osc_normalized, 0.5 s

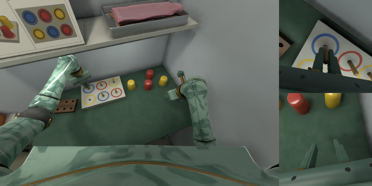R 420 -180 101, 39 15 -91, 35 -94 0, 40. L 516 352 60, 0 1 -100, 63 -78 -1, 11. Base. Head 0 58. Camera 120 0 605, 53 0 -85, 0 -100 0

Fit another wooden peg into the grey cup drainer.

[0.000, 0.000, 0.000, 0.000, 0.000, 0.000, 0.27, -0.003, -0.005, -0.056, 0.000, 0.000, 0.000, 1.00, 0.000, 0.000, 0.000, 0.000, 0.000]
